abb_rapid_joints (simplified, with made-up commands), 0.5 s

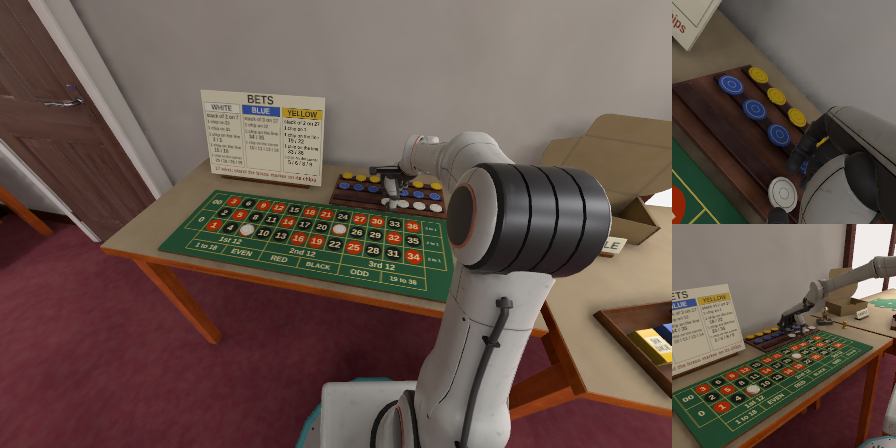R joints 7 15 99 3 34 -27, 714 -38 23, 1 0 -100, 100 4 1, 29, tips 23 32 155, 23 101 157, 9 62 105, -14 57 94, -30 55 84. Torso joints 335. Base. Camera 24 155 565, 73 -1 -69, -2 -100 0
MoveAbsJ [7.2,15.4,98.7,3.3,34.0,-26.8], v10, fine, tool0;
g_MoveTo 28.7;
Set_thumb [23.3,31.8,154.7];
Set_index [23.2,101.5,156.8];
Set_middle [8.7,62.0,105.4];
Set_ring [-13.8,57.3,93.6];
Set_little [-30.2,55.4,84.4];
Set_torso [334.8];
Set_base [0.0,0.0,0.0];

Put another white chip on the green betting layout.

MoveAbsJ [7.2,15.8,99.3,4.1,32.7,-26.9], v20, fine, tool0;
g_MoveTo 29.2;
Set_index [23.4,101.2,156.7];
Set_middle [8.8,62.0,105.5];
Set_ring [-13.8,57.2,93.7];
Set_little [-30.1,55.1,84.2];
Set_base [-0.1,-0.1,0.0];
